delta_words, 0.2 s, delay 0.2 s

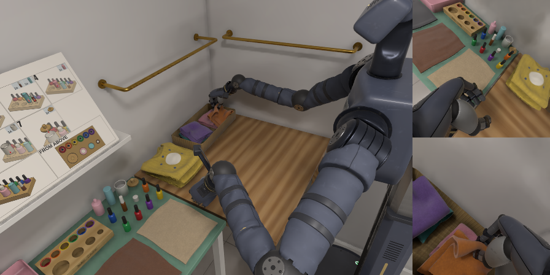R -15 762 1348, -14 98 16, -86 -20 46, 5, tips 14 31 125, 22 50 125, 4 52 127, -12 47 122, -28 49 110. L -61 705 711, 15 63 76, 80 -53 28, 31, tips 15 -24 124, 21 -70 125, 4 -70 125, -12 -69 122, -28 -72 110. Base. Camera 858, -5 58 82, 100 8 0

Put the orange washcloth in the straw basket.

R left 6 down 3 away 5 tipleft 1 close 5t504528490i498486494m501489494r500500500l500500500 L right 0 close 1t500500499i500500500m500500500r500501500l500500499 B500500500
